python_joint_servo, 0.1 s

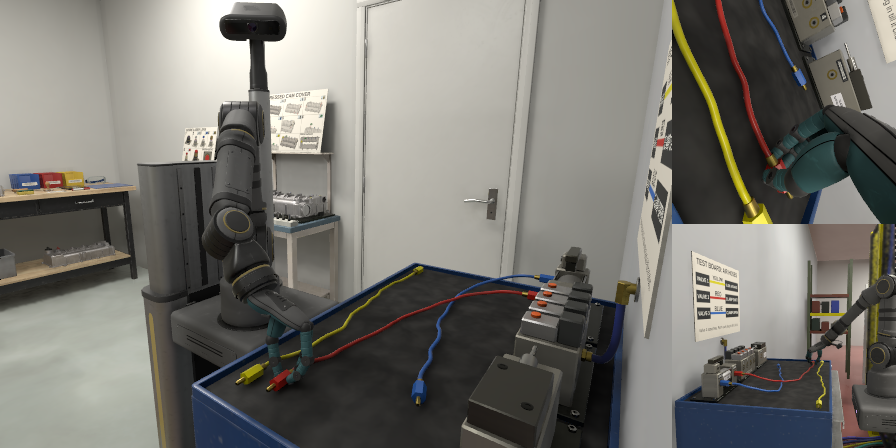R joints 45 -9 -2 139 61 31 -116, 357 -191 14, 12 -25 -96, 96 26 5, 10, tips 12 26 105, 18 48 106, 3 49 105. Torso joints 540. Base. Camera 697 -537 324, -58 79 -20, 80 60 0
arm.servo_j([0.782, -0.154, -0.027, 2.418, 1.073, 0.550, -2.020])
arm.gripper.move(0.010)
arm.move_thumb(0.012, 0.026, 0.105)
arm.move_index(0.018, 0.048, 0.106)
arm.move_middle(0.003, 0.049, 0.105)
torso.move(0.540)
base.move(0.000, 0.000, 0.000)

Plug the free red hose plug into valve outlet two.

arm.servo_j([0.776, -0.202, -0.001, 2.371, 0.961, 0.646, -1.928])
arm.gripper.move(0.000)
arm.move_thumb(0.013, 0.038, 0.101)
arm.move_index(0.017, 0.039, 0.102)
arm.move_middle(0.003, 0.046, 0.103)
